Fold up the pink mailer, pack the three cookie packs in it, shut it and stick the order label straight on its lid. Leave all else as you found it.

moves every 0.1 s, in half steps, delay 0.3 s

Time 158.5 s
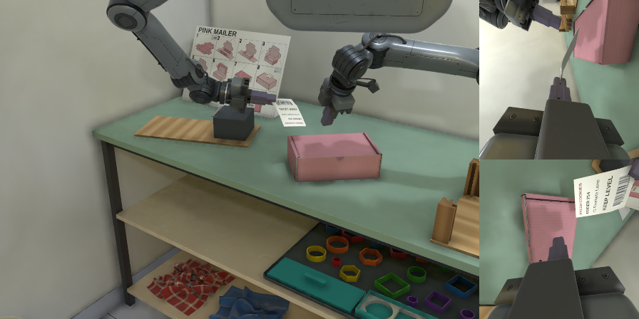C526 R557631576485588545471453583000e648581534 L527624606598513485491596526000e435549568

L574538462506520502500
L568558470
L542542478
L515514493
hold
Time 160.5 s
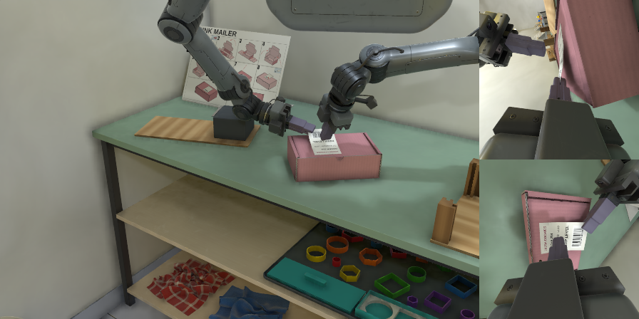C526 R558642577485588545471453583000e650572547 L552645596589521460497591541000e461561583

R499536502
R500526503
R502520501
R500516500 L500500500500500500512
R500510500
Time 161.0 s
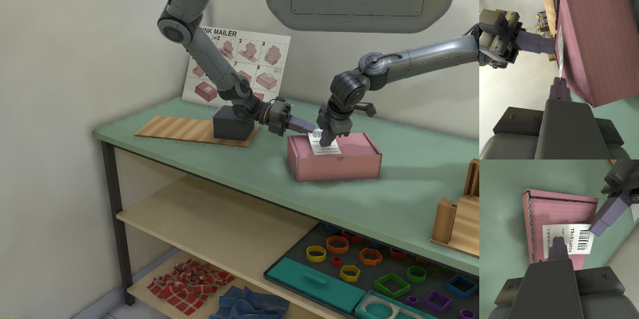C526 R557648577486588545471453583000e649570550 L552645596589521460497591541000e461561583

hold
hold
hold
hold
hold
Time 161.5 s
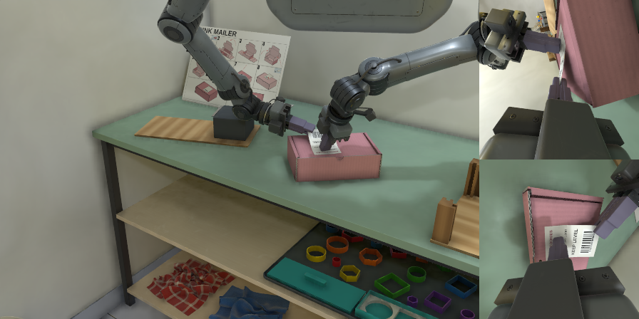C526 R558651577485588545471453583000e649570551 L552645596589521460497591541010e461561583

hold
hold
L495498507
L491498516
L486496530
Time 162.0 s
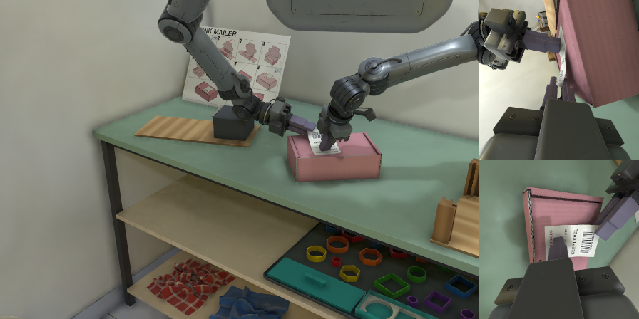C526 R558651577485588545471453583000e649570551 L552645596589521460497591541012e461561583

L488494534
L492496521
hold
L498500499
hold
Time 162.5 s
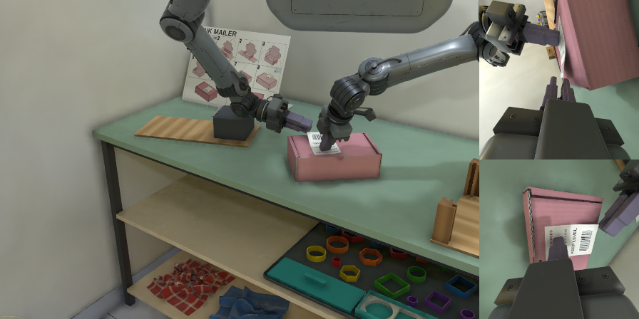C526 R558651577485588545471453583000e649570551 L550644601589521461497591541012e463560584

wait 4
L498500499
hold
hold
hold
R499492509e499500502 L477470511
R498478520e500504497 L453440521500500500528
R492482543e494502501 L437424526
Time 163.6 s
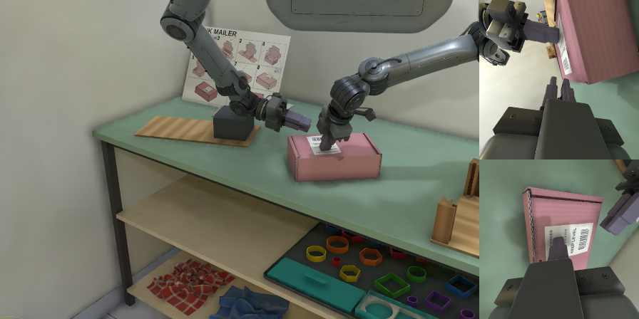C526 R558651577485588545471453583000e649570551 L550644602589521460497591541012e463560585

R495500553e488500506 L433424521
R497516535e489496509 L433424519
R499522512e491496509 L437428516
R500516500 L461456509
R502504501 L489486502
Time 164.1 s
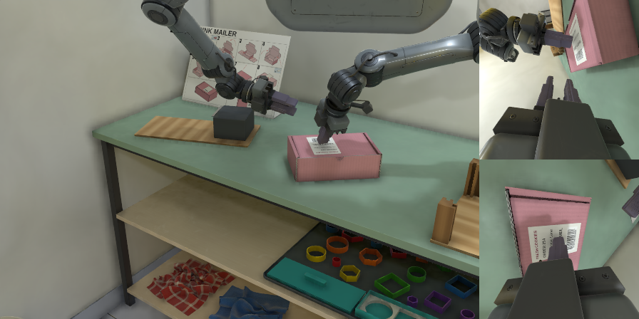C526 R557648585485588544471453583000e648570551 L538629607590521461497591542032e450548585

R501490508 L501500498
R501478520
R495482541
R493500551
R496514537
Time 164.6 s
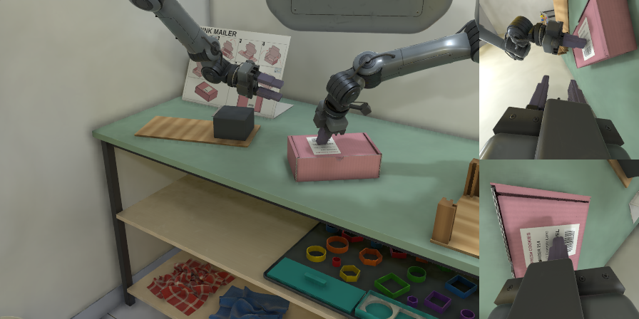C526 R557650587485588544471453584000e647569552 L529619609589521461497591541040e443541583

R501522513
R500516500
R502502497500500500540
R514476488
R532450476
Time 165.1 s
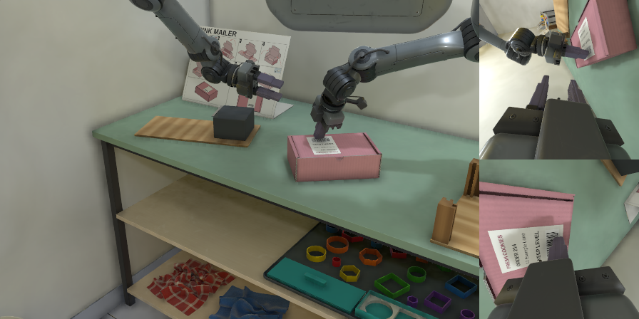C526 R556650596485588544471453584000e644569554 L529619609589521460497591541040e443541583

R554450465
R570468454e571480472
R575478446e578470470
R577480447e579466465
R579480448e578460462
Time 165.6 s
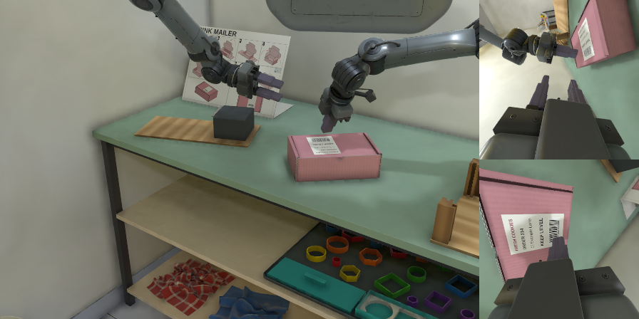C526 R563642592485588545471453583006e652568550 L529619609589521460497591541040e443541583

R576480448e576454458
R576480448e574448454
R571482452
R544488470
hold
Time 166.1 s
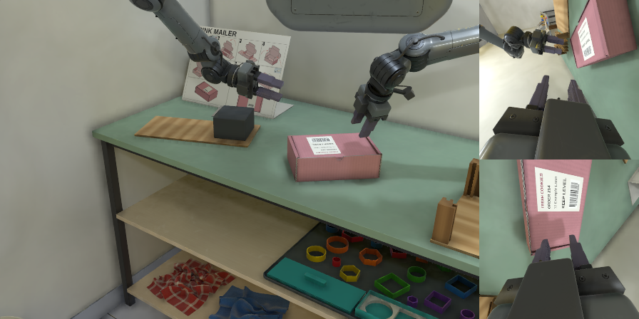C526 R583636577485588545471453583040e674558540 L529619609589521461497591541040e443541583

R499500502
hold
hold
hold
hold
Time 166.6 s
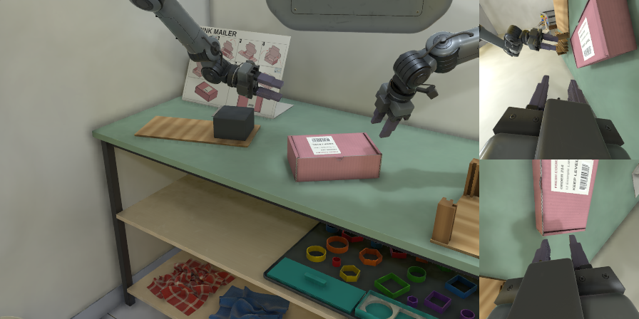C526 R593633570485588544471453583040e683551533 L529619609589521460497591541040e443541583

hold
hold
hold
hold
hold
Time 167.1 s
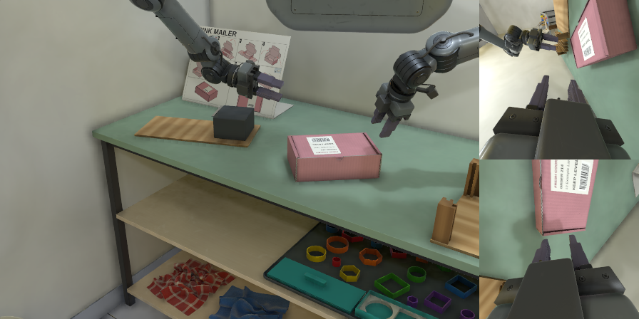C526 R593634570485588544471453584040e683551533 L529619609589521460497591541040e443541583

hold
hold
hold
hold
hold
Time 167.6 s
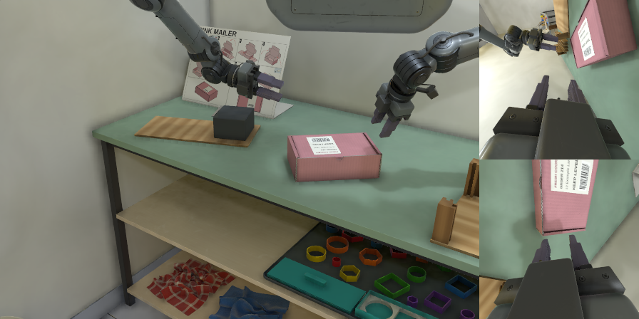C526 R593634570485588544471453584040e683551533 L529619609589521460497591541040e443541583

done
